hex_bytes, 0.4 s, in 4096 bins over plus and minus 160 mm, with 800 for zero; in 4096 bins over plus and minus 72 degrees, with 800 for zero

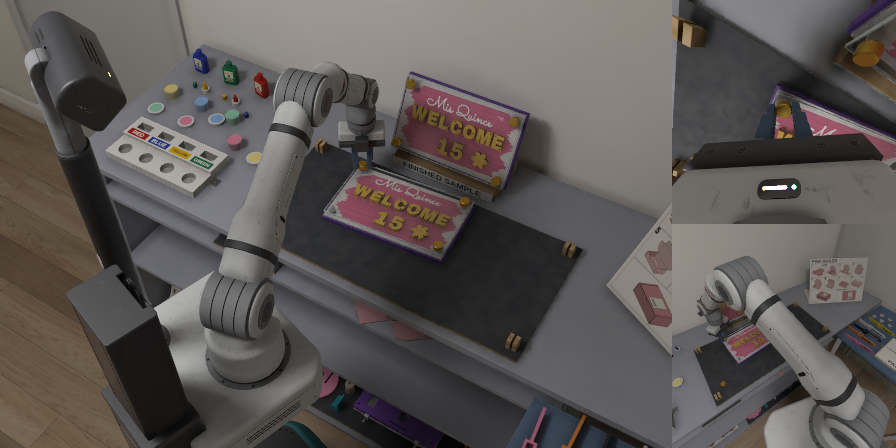R 1 1431 1488, 0 100 0, 100 0 0, 22. Base. Camera 1487, -3 74 67, 100 5 0

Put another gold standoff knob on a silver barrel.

80080080D7FE7FF26AA90800800800
